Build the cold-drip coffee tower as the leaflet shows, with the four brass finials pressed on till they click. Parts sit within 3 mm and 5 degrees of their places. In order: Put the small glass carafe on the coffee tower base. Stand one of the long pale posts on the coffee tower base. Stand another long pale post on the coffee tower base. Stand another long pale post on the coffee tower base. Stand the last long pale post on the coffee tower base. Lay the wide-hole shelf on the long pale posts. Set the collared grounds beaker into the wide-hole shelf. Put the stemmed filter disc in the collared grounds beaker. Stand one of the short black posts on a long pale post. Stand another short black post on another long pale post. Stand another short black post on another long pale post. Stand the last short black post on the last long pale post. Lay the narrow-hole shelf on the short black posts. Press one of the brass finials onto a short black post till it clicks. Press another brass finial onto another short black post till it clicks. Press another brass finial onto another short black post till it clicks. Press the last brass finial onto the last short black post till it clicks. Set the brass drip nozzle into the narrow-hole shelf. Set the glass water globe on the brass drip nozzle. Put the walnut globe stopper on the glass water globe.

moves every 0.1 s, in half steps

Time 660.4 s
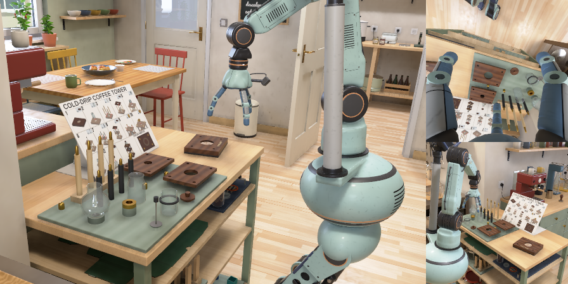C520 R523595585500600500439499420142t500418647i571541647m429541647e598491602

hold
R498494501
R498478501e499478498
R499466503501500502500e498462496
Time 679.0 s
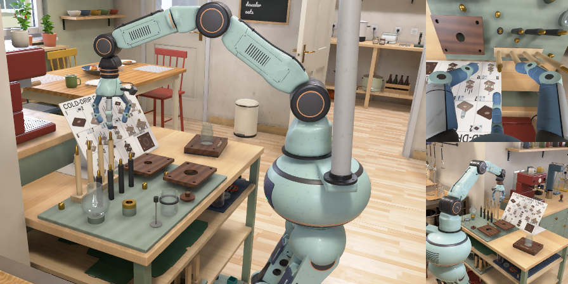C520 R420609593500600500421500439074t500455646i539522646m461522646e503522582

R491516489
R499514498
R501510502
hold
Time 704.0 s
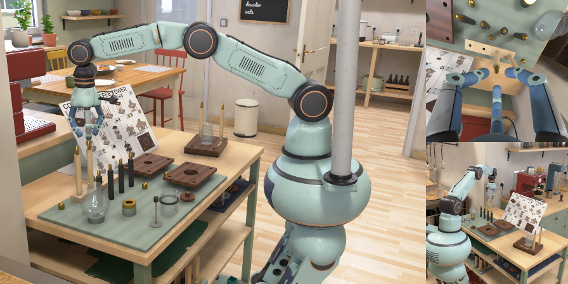C520 R408611568500600500436500423034t500475646i522512647m478513646e494536570

hold
hold
R501518502
R501538502
R501556502
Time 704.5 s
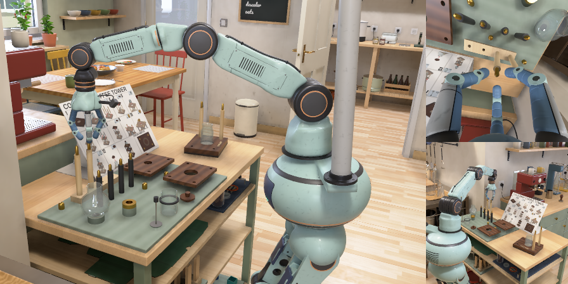C520 R408615568500600500436500423034t500475646i522512647m478513646e493537570

R500564500
R500560500
R500550500
R500534500
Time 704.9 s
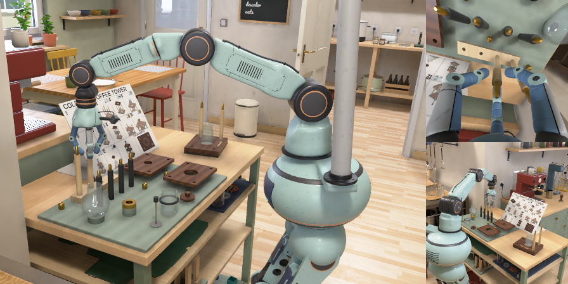C520 R408628568500600500436500423034t500475646i522512647m478513646e492541570

R500522500
R500512500
hold
hold
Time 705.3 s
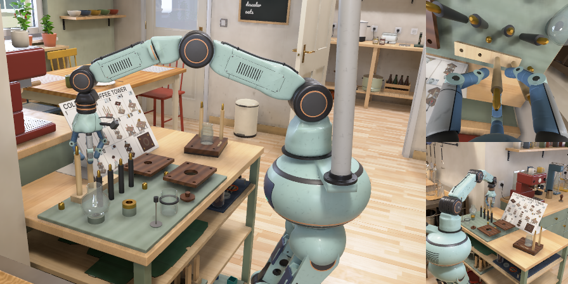C520 R408631568500600500436500423034t500475646i522512647m478513646e491542570

hold
Rt500512500i490494500m510494500
hold
Rt500511500i490495500m510494500
Rt500506497i491495496m509495496
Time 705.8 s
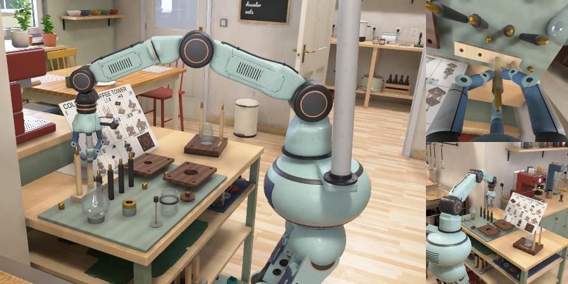C520 R408631568500600500436500423015t500486647i514508647m486508647e491542570

Rt500515491i480489486m519489487
Rt500521487i473484479m527485480
R500488500t500519489i476486482m524487482
R500470500t500520488i474485481m526486481
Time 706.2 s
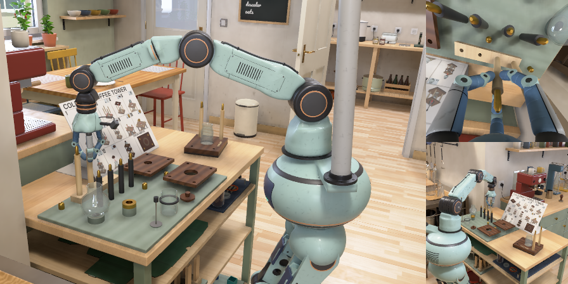C520 R408630568500600500436500423011t500487646i512506646m487507646e491542570

R512454511500504500500t500521487i473485480m527486480
R531448531500508500500i473485479m527485480
R549456553500512500500m527485479
R563476565500516500500i472484479m528485479
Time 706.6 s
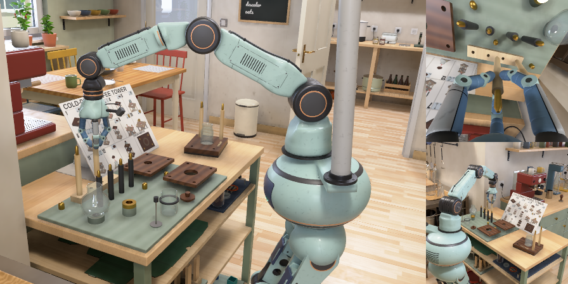C520 R414620574500600500432500427011t500488645i512507646m487507646e497530573

R571488574499520498500i472484478
R572492575499520498500t500521487m528485478
R572492575502520499500
R572492575502520499500
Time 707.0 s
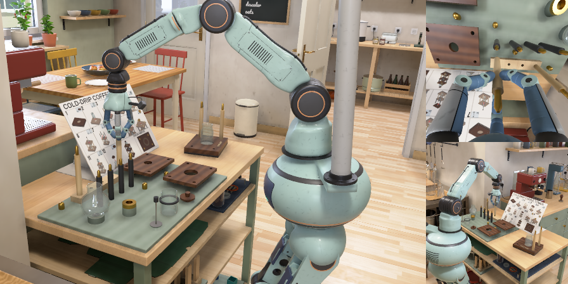C520 R429618591499600500422500438011t500488645i512506646m487507646e507517581

R573494577500520500500
R573496577499518498500
R573496577500518497500
R569498575502520499500
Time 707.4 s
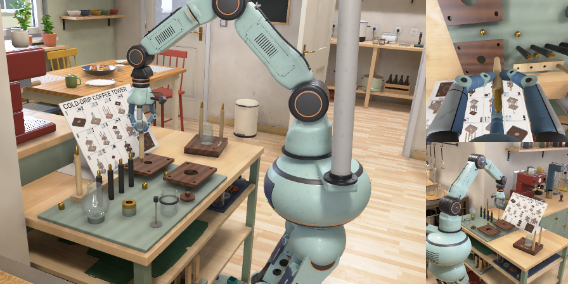C520 R445617608500600499414499450011t500488645i512506646m488507646e516508588

R571500574502520499500
R573500577502520499500
R573500577502520499500
R572500575499518498500
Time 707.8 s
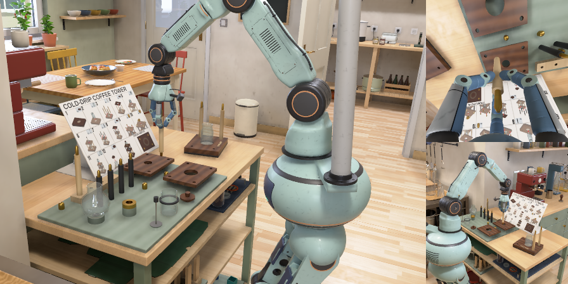C520 R461617624499600500407499463011t500488645i512506646m488507646e524503594

R572502575499518498500
R573502577502520499500
R573502577502520499500
R569504575502520499500
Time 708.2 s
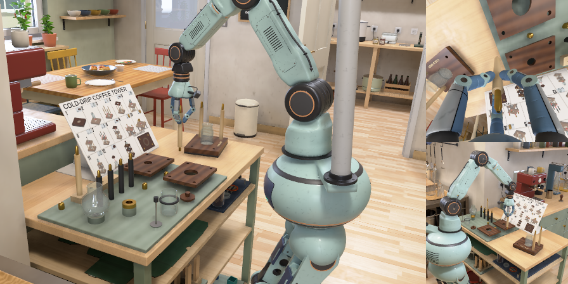C520 R477618641499600499403499477011t500488645i512506646m488507646e531501600

R571506577502520499500
R572506575502520499500
R573504577502520499500
R572504575502518499500
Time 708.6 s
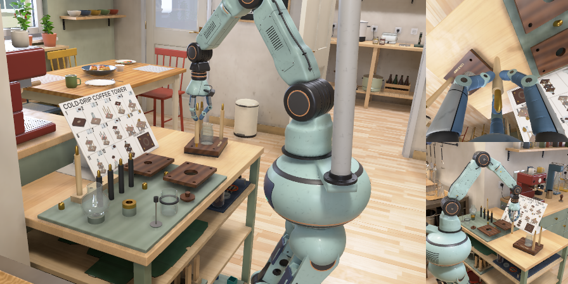C520 R492619658500600500400500492011t500488645i512506646m488507646e537501608

R567504572500518500500
R562504566500518500500
R550510552502514499500
R536520538502510499500
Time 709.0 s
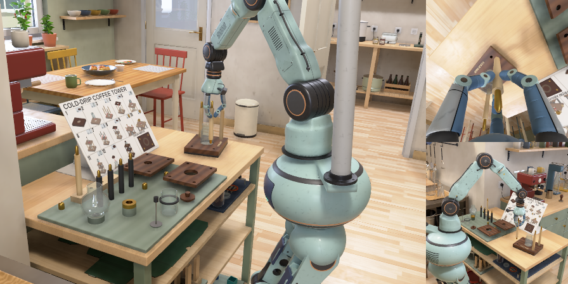C520 R505620672499600500400499505011t500488645i512506646m488507646e541502615

R521522522
R508520509
R501514502
R499508498
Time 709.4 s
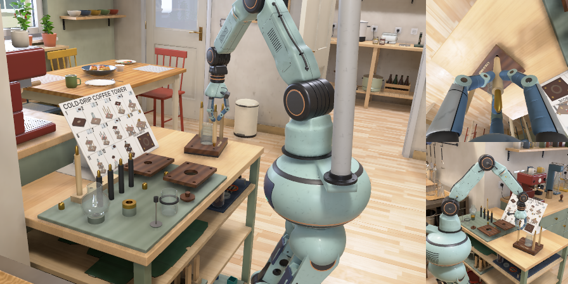C520 R508625675500600500400500507011t500488645i512506646m488507646e541504619

hold
R500500500
hold
hold
R500506500
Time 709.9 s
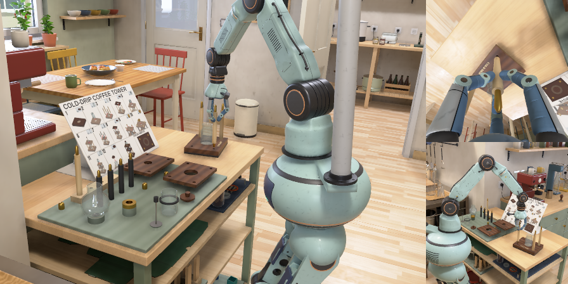C520 R508625675500600500400500507011t500488645i512506646m488507646e541505619

R500512500
R500514500
R500514500
R502516499
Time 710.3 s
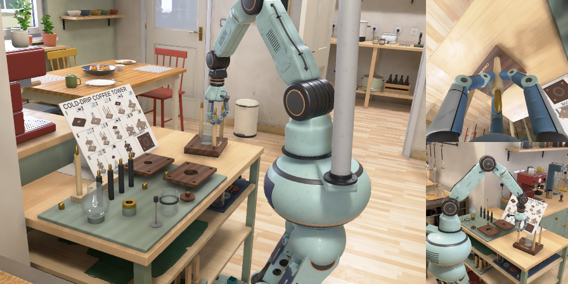C520 R508628675500600500400500507011t500488645i512506646m488507646e540506620

R502518499
R501516502
R501512502
hold
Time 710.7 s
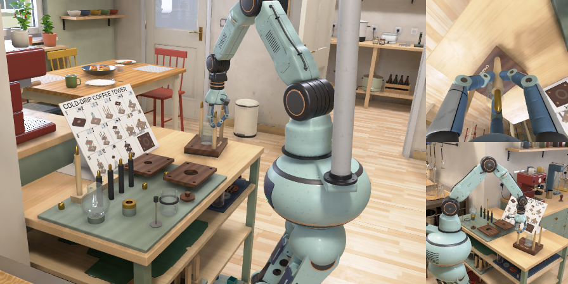C520 R508631675500600500400500507011t500488645i512506646m488507646e539507621

R502502499
hold
R500500500
Rt500517491i477487484m523489485
Rt500506497i492495496m508496496
Rt500499500i501500500m499500500
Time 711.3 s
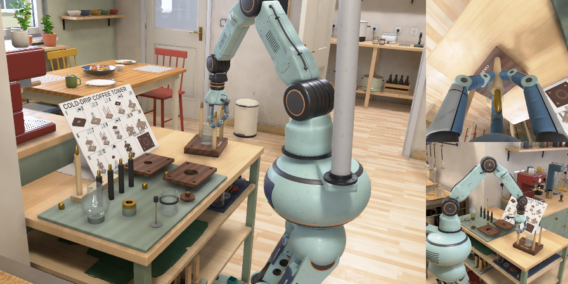C520 R508632675500600500400500507012t500487646i513507646m487507646e539507622

Rt500497500i502501500m498501500
Rt500495500i504502500m496502500
Rt500490500i508505500m492505500
hold
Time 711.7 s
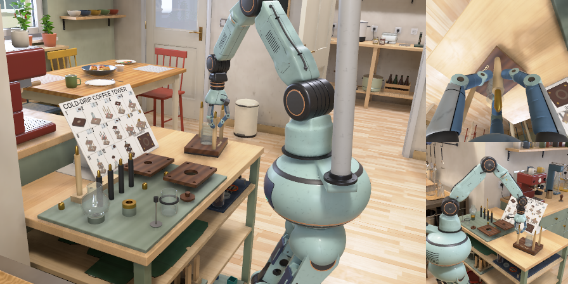C520 R508632675500600500400500507023t500481646i517509646m483509646e539507622

Rm496503500
R500498500i502502500
R500482500i500501500
R500460500
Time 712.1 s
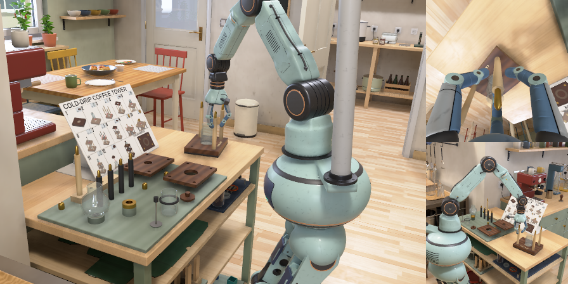C520 R508630675500600500400500507034t500475646i522513646m479512646e540507621

R499432498
R494416492
R473428470499494498500
R451454447499486498500
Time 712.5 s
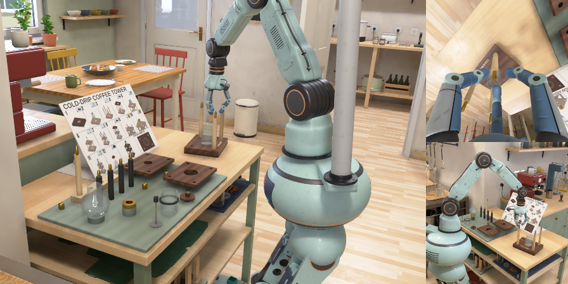C520 R506615672500600500400500505034t500475646i522513646m479512646e543500613

R437476433500482500500
R431490425500480500500
R430496421500480500500
R431496422498482501500
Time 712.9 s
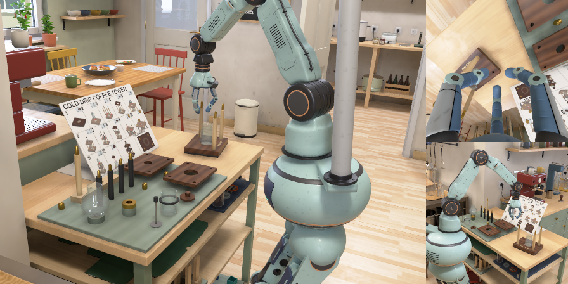C520 R491611656500600501400500490034t500475646i522513646m479512646e539498604

R432498424498482501500
R431498422498480501500
R429496423498480501500
R429496423498482501500
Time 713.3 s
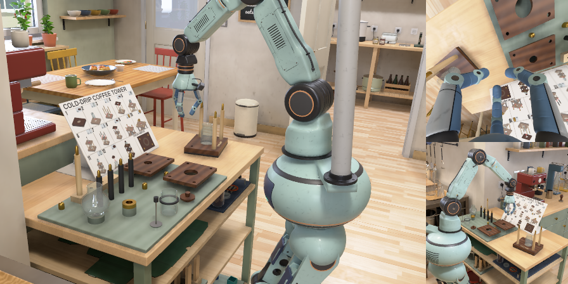C520 R477610639500600501403500476034t500475646i522513646m479512646e535498597

R431498422500482500500
R431498422500480500500
R431496422498480501500
R431496425498482501500
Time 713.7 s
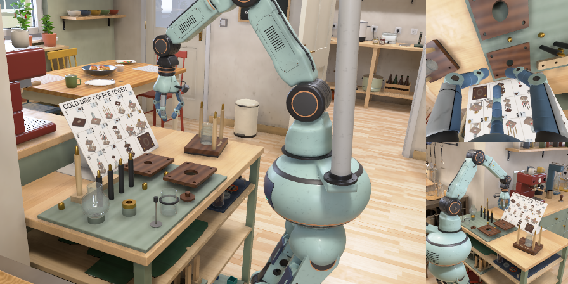C520 R461610622500600501407501463034t500475646i522513646m479512646e528500591

R429498423498482501500
R431496422498480501500
R432496424498480501500
R431496425498482501500
